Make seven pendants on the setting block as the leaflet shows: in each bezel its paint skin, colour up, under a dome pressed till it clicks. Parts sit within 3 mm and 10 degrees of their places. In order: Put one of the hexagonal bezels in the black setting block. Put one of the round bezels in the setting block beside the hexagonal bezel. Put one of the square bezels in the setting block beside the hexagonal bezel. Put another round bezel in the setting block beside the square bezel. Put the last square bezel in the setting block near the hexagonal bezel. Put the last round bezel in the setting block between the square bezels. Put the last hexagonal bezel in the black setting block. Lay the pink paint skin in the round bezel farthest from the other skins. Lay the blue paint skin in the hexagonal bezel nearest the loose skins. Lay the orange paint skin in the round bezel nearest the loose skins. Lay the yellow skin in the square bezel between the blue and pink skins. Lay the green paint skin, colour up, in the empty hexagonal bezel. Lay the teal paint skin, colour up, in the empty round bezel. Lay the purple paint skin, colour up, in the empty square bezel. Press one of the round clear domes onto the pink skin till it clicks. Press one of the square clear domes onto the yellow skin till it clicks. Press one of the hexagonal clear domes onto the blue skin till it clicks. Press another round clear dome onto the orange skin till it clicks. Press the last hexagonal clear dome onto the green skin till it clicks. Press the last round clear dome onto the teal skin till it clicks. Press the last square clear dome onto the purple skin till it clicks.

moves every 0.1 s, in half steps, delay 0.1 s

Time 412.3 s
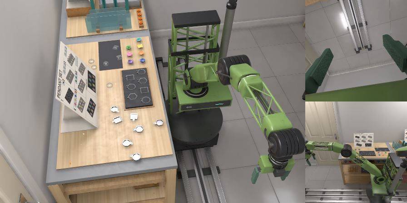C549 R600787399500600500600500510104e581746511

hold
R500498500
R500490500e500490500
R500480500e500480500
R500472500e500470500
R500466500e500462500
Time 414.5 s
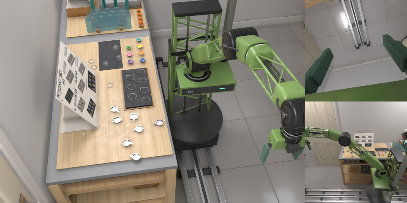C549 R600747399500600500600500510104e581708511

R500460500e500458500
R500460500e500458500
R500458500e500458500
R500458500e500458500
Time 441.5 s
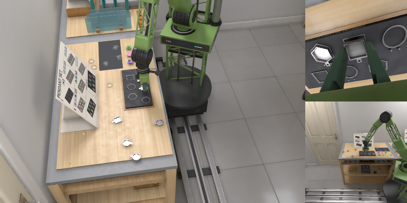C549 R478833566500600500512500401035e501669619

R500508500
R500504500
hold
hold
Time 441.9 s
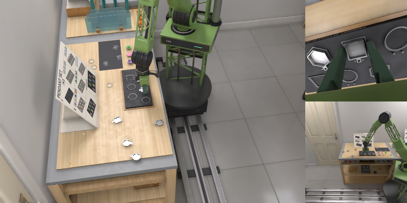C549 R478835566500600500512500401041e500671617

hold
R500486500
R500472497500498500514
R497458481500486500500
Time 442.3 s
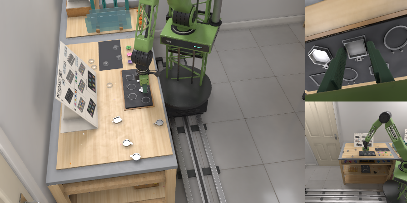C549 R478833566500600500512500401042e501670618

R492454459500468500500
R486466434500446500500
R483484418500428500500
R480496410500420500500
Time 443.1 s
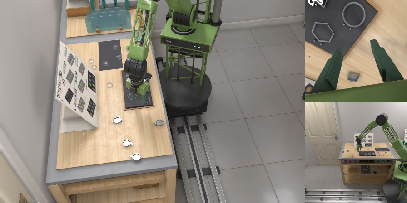C549 R470824535500600501588500452055e501676609

R480502410499418501500
R482502408499418501500
R482500408499420499500
R480500410499420499500
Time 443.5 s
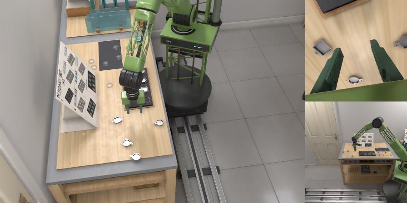C549 R465824515500600500599500513055e498686599

R480504410499418501500
R482508408499418501500
R483510410499420501500
R482518414499420499500
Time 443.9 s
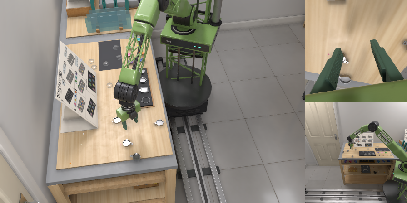C549 R460825494500600501572500569055e496699587

R484524420499420499500
R487524438499438501500
R493518460499458501500
R497508479497478500500
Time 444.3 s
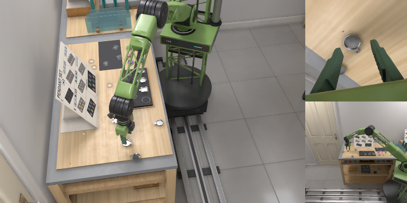C549 R457830479500600501528499596055e493714577

hold
hold
R500500500500500500500
hold
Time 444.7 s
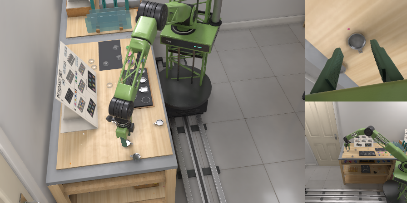C549 R456830477500600500522500598055e492717575

R500502500
R498516504500494500500
R498534504500488500500
R497536503500490500500
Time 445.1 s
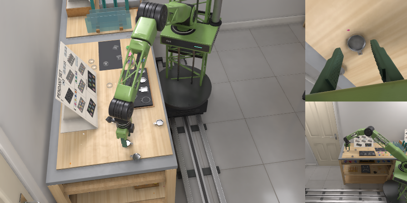C549 R456833478500600500519500598055e492717575

R499526501500494500500
R500514500500496500500
hold
hold
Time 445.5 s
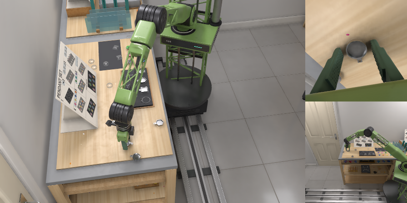C549 R456838478500600500514500599055e491720573

R500500500500500500481
hold
hold
hold
hold
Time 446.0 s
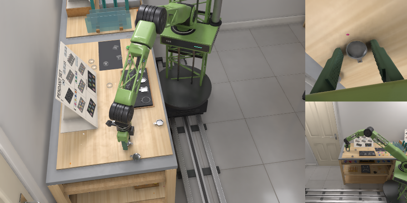C549 R456838478500600500514500599055e491720573

hold
hold
hold
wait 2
R500486500
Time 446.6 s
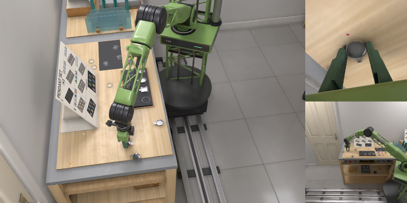C549 R456838478500600500514500599038e491720573

R500472503500502500500
R502458509500514500500
R505454517500528500500
R511456536500550500500
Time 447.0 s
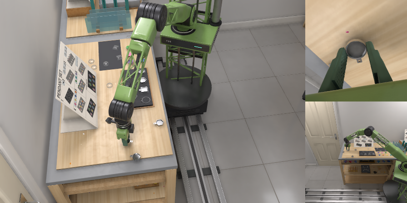C549 R456833479500600500519500598038e492717575

R517460555501572501500
R521476565501580501500
R522490569500580500500
R521498570500582500500
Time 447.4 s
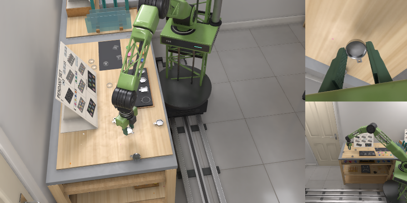C549 R460825489500600500563500578038e495704583

R522498572500582500500
R522500572501580499500
R522500572501580499500
R521498570500582500500
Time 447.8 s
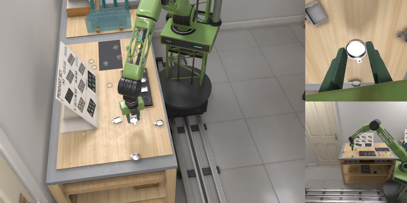C549 R465825505500600500597500526038e498693592

R522498572500582500500
R522500572501580499500
R522500572501580499500
R522502572501582499500
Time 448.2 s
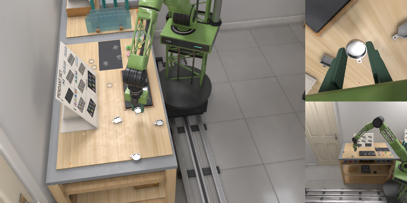C549 R471824521500600500593500464038e501683601

R521506570500582500500
R521514568500580500500
R521516568501580499500
R518516562501574499500
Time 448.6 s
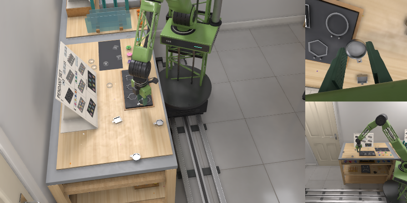C549 R476826537500600499555499416038e504676608

R513512545501556499500
R509508527501534501500
R504506510501516501500
hold
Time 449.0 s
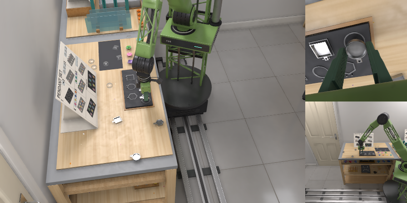C549 R480829547500600500514500401038e505673612

hold
hold
R499516501500498500500
R499530501500496500500
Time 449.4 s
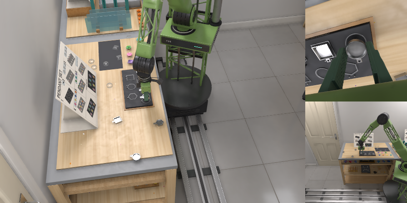C549 R480829547500600500512500401038e505673612

R500528500
R500516500500500500506
R500508500
hold
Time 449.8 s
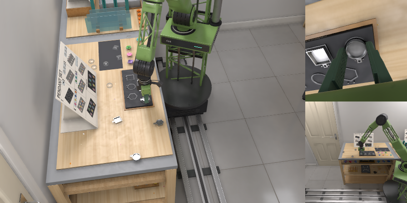C549 R480835547500600500513500401038e503676608

hold
R500500500
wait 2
R500486500
R497470497500500500508
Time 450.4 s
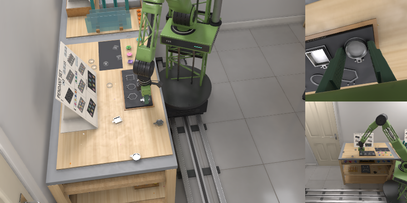C549 R480835547500600500513500401044e503676608

R482456484500496500500
R463454466500492500500
R440468443500488500500
R423484427500482500500
